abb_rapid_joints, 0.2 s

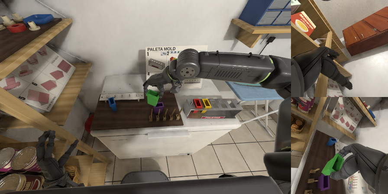R joints 99 48 -97 122 86 -50 15, 445 -57 226, 1 1 -100, 48 88 2, 54, tips 12 6 105, 20 73 106, 6 73 105, -8 35 47, -18 35 42. L joints -61 8 12 135 16 53 21, 263 270 214, 99 -15 6, 1 -30 -95, 81, tips 13 10 103, 18 -89 104, 3 -90 105, -11 -90 102, -24 -88 86. Torso joints 773. Base. Head -3 50. Camera 128 -4 588, 64 -3 -77, -5 -100 0
T_ROB_R: MoveAbsJ [99.1,48.2,-96.8,121.6,85.8,-49.8,15.0], vmax, fine, tool0;
T_ROB_R: g_MoveTo 54.3;
T_ROB_R: Set_thumb [12.4,6.4,104.5];
T_ROB_R: Set_index [20.2,73.4,105.6];
T_ROB_R: Set_middle [5.8,73.0,105.4];
T_ROB_R: Set_ring [-8.3,35.3,47.1];
T_ROB_R: Set_little [-18.4,35.4,42.4];
T_ROB_L: MoveAbsJ [-61.1,7.7,12.1,135.0,15.9,53.2,20.7], vmax, fine, tool0;
T_ROB_L: g_MoveTo 80.6;
T_ROB_L: Set_thumb [12.6,10.4,103.3];
T_ROB_L: Set_index [17.7,-89.1,104.2];
T_ROB_L: Set_middle [3.3,-89.6,105.2];
T_ROB_L: Set_ring [-10.5,-90.1,102.1];
T_ROB_L: Set_little [-23.6,-87.9,85.7];
Set_torso [772.7];
Set_base [0.0,0.0,0.0];
Set_head [-2.9,50.4];

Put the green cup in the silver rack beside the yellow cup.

T_ROB_R: MoveAbsJ [100.7,61.3,-98.3,126.7,80.5,-52.9,23.9], vmax, fine, tool0;
T_ROB_R: g_MoveTo 39.3;
T_ROB_R: Set_thumb [12.7,22.2,103.5];
T_ROB_R: Set_index [19.7,67.0,105.7];
T_ROB_R: Set_middle [5.5,63.4,104.3];
T_ROB_R: Set_ring [-8.3,35.4,47.0];
T_ROB_R: Set_little [-18.1,35.4,42.3];
T_ROB_L: MoveAbsJ [-61.2,7.6,12.2,135.2,15.9,53.1,20.6], vmax, fine, tool0;
T_ROB_L: Set_thumb [12.7,10.3,103.3];
T_ROB_L: Set_index [17.7,-89.0,104.3];
T_ROB_L: Set_middle [3.3,-89.5,105.3];
Set_head [-2.7,50.4];
